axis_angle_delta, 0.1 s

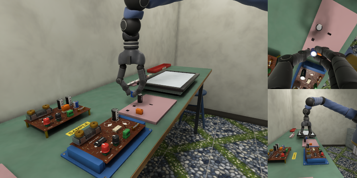R 724 14 96, 0 -1 -100, -85 -52 0, 8, tips 0 -16 176, 15 16 178, -15 13 178. Camera 279 472 311, 65 -69 -31, -73 -69 -1

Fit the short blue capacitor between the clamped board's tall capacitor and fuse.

position: -2.2 3.3 0.9; rotation: 0.02 0.03 -1.00 21.0; gripper: 0.0; thumb: 0.0 1.8 -0.8; index: 0.0 -1.7 -0.7; middle: 0.0 -1.3 -0.6
